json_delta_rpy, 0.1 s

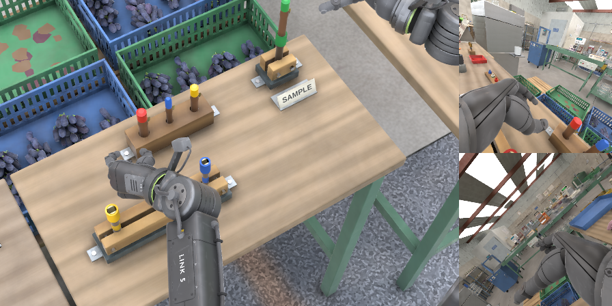R 520 -188 451, 73 68 -5, 68 -73 1, 81, tips 13 -10 103, 18 89 104, 3 90 105, -11 90 102, -24 88 86. L 667 96 154, 57 -56 -60, -69 -72 1, 19, tips 13 -17 104, 13 -62 105, 5 -37 60, -9 -34 53, -18 -33 48. Camera 149 473 1238, 31 -39 -87, -76 -65 2

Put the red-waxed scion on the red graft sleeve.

{"left": {"position": {"x": 7.4, "y": -11.5, "z": -4.6}, "rotation": {"roll": -0.3, "pitch": -0.3, "yaw": -0.4}, "grip": 0.25}}
